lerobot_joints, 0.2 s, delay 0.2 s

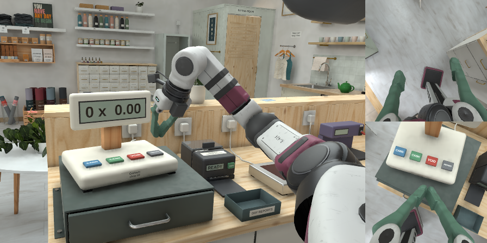R joints 48 77 84 -117 109 35, 480 -448 164, 45 -18 -87, -53 -84 -10, 0. L joints 51 127 116 -49 97 64, 252 285 282, 44 2 -90, 44 -87 20, 100. Torso joints 754. Camera 138 256 378, 35 -91 -23, -93 -37 4
{"right_j1.pos": 48.3, "right_j2.pos": 76.7, "right_j3.pos": 84.3, "right_j4.pos": -117.3, "right_j5.pos": 108.8, "right_j6.pos": 35.3, "right_grip.pos": 0, "left_j1.pos": 50.8, "left_j2.pos": 126.6, "left_j3.pos": 115.7, "left_j4.pos": -49.1, "left_j5.pos": 97.2, "left_j6.pos": 64.1, "left_grip.pos": 100, "t1.pos": 753.6}

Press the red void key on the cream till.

{"right_j1.pos": 53.9, "right_j2.pos": 66.0, "right_j3.pos": 69.8, "right_j4.pos": -136.1, "right_j5.pos": 104.4, "right_j6.pos": 19.8, "right_grip.pos": 0, "left_j1.pos": 51.1, "left_j2.pos": 126.5, "left_j3.pos": 115.8, "left_j4.pos": -49.2, "left_j5.pos": 97.5, "left_j6.pos": 64.3, "left_grip.pos": 100, "t1.pos": 753.6}
